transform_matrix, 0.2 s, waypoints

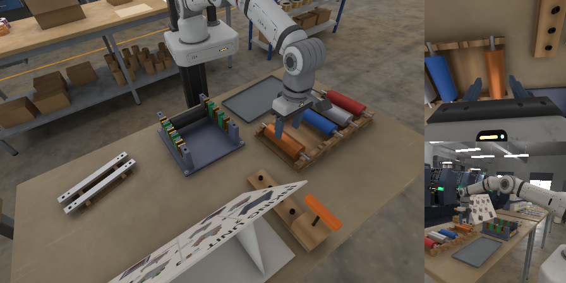R 807 59 89, 0 -1 -100, 21 -98 1, 61. Base. Camera 1176 -272 552, -66 17 -73, 35 93 -9
matrix: 0.977 0.211 -0.001 0.807 0.211 -0.977 -0.006 0.059 -0.002 0.006 -1.000 0.089; gripper: 0.061
base: 0.000 0.000 0.000

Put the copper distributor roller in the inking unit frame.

matrix: 0.976 0.217 -0.006 0.804 0.217 -0.976 -0.006 0.057 -0.007 0.005 -1.000 0.051
